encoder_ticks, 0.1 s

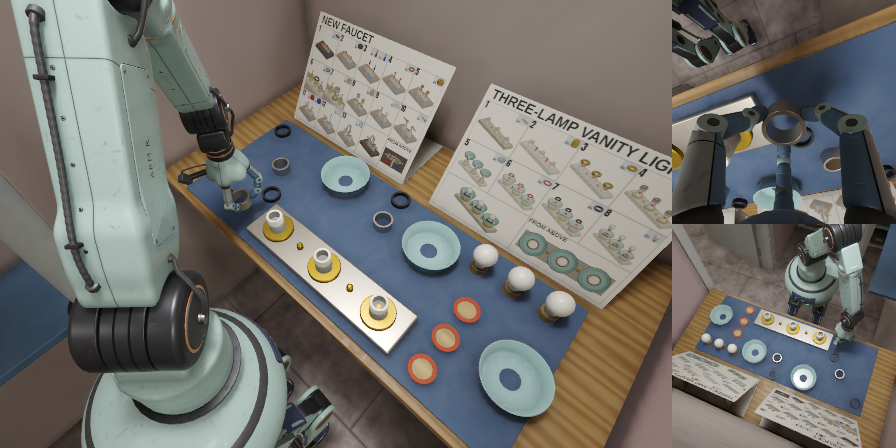R joints -46 25 127 -12 24 16, 250 279 88, 0 0 -100, 76 65 0, 43, tips 0 -29 146, 25 15 146, -26 15 146. Torso joints 291. Base. Camera 41 -279 743, 39 42 -82, 69 -72 -4
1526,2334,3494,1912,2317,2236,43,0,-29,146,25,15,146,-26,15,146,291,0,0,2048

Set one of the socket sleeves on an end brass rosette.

1571,2265,3531,1932,2348,2169,28,0,-16,141,9,5,138,-9,5,139,291,0,0,2048
